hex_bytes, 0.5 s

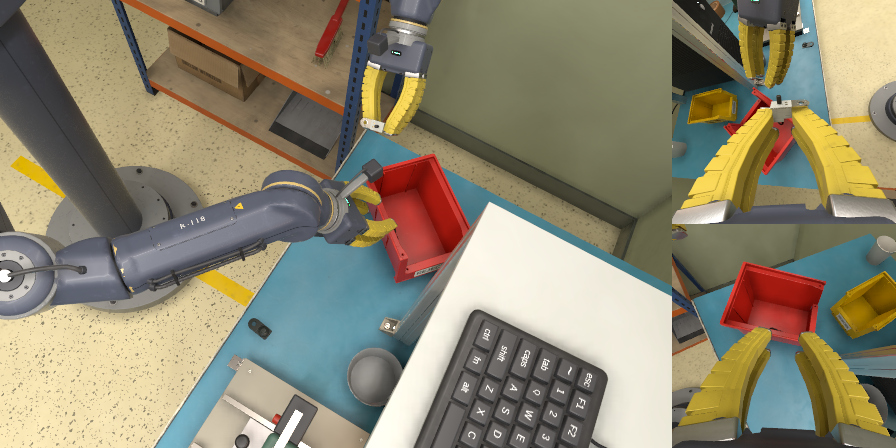R 137 833 398, 64 71 29, 44 -2 -90, 34. L 139 765 534, -18 68 -72, -86 24 44, 16. Camera 1012, 7 91 41, 100 -8 0

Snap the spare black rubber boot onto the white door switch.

2DC9345EFA117115C67508027FF802800800800FF6
